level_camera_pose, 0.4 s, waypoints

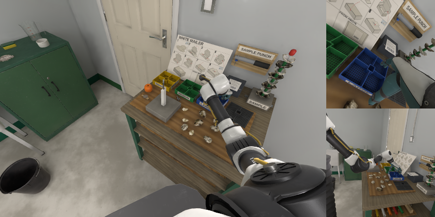R 313 616 595, -1 100 0, 68 1 74, 96, tips 15 -12 123, 24 105 124, 6 106 125, -10 40 67, -21 39 60. Base. Head -24 49. Camera 694, 0 76 65, 100 0 0
R578654399499600500568501574096t500500500i500500500m500500500r500500500l500500500 B500500500 E500500

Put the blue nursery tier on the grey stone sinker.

R577661397499600500568501573086t500511501i500489501m500491500l501500500
